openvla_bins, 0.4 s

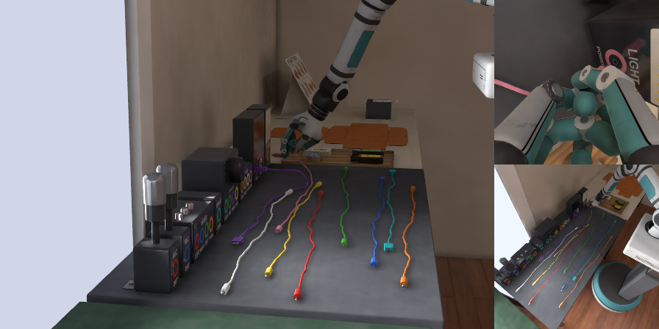R 125 -28 2354, -53 79 31, -3 -39 92, 13, tips 0 14 124, 8 -6 144, 4 10 144, 16 -11 103, 22 8 79. Base. Camera 519, 0 -98 -21

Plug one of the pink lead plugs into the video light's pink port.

121 128 131 126 128 126 32 128 128 128 128 128 128 128 128 128 128 128 128 128 128 128 128 128 128
